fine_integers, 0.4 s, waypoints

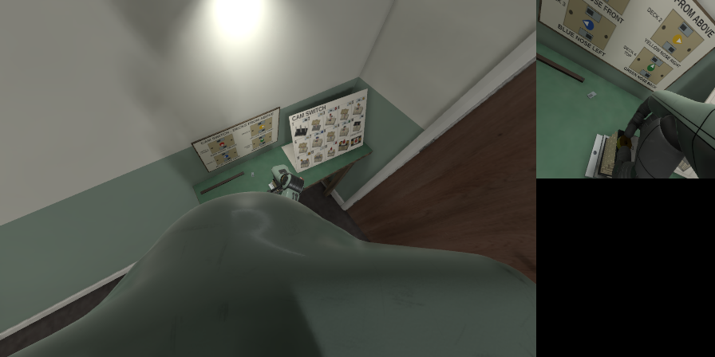R 502 -156 72, 3 0 -100, 100 4 3, 8, tips 22 37 128, 24 74 131, 8 53 78, -13 49 71. Camera 91 -14 965, 44 -10 -89, -22 -98 0
50238,-15637,7220,21613,22473,331,760,2216,3656,12846,2376,7368,13058,843,5283,7831,-1346,4933,7097

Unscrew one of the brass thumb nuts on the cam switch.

50287,-15583,7119,15046,27422,382,0,2243,4221,12591,2474,6740,12722,843,5384,7636,-1350,5113,6707
